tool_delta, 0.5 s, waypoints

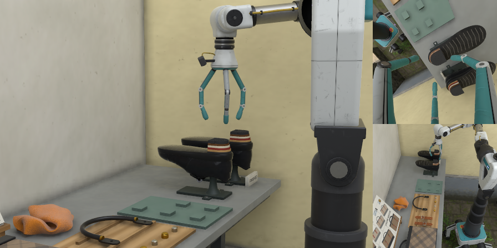R 111 231 1636, -1 100 0, -6 0 100, 99, tips 0 -56 200, 48 28 200, -48 28 200. Base. Camera 477, 0 15 99, 100 0 0

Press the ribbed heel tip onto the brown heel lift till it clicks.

R490494481501499500501t500501500i500500500m500501500 B500500500
